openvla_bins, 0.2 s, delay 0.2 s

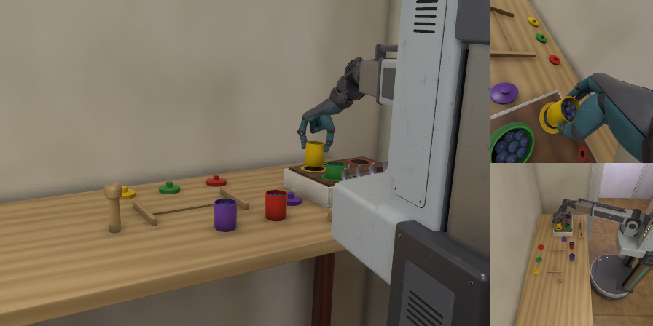R 190 -49 1489, -3 96 26, -85 -16 49, 45, tips 15 14 122, 24 74 123, 7 74 124, -8 28 65, -17 31 57. Base. Camera 464, 2 -97 -26

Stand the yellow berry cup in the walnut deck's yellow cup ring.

127 132 129 131 129 126 83 128 128 128 128 128 128 128 128 128 128 128 128 128 128 128 128 128 128
